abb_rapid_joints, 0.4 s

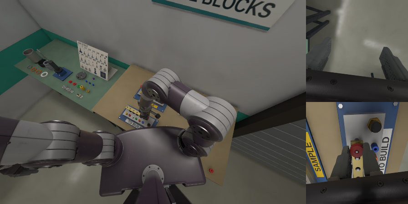R joints -42 12 68 84 0 15 -23, 285 15 98, 0 0 -100, -90 43 0, 24. L joints 91 15 -4 132 0 37 -28, 57 484 309, 0 -1 -100, -89 45 -1, 94. Torso joints 852. Base. Camera 5 -3 858, 46 -5 -89, -9 -100 0
T_ROB_R: MoveAbsJ [-41.9,12.2,68.1,84.3,0.4,15.2,-22.8], vmax, fine, tool0;
T_ROB_R: g_MoveTo 24.4;
T_ROB_L: MoveAbsJ [91.0,14.7,-3.9,132.1,0.3,37.4,-28.1], vmax, fine, tool0;
T_ROB_L: g_MoveTo 94.0;
Set_torso [852.1];
Set_base [0.0,0.0,0.0];

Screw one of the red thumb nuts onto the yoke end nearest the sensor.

T_ROB_R: MoveAbsJ [-41.9,11.6,69.5,83.3,1.4,15.7,26.9], vmax, fine, tool0;
T_ROB_R: g_MoveTo 0.2;
T_ROB_L: MoveAbsJ [91.1,15.0,-4.1,132.2,0.3,37.2,-28.3], vmax, fine, tool0;
Set_torso [853.0];
Set_base [0.0,-0.1,0.0];
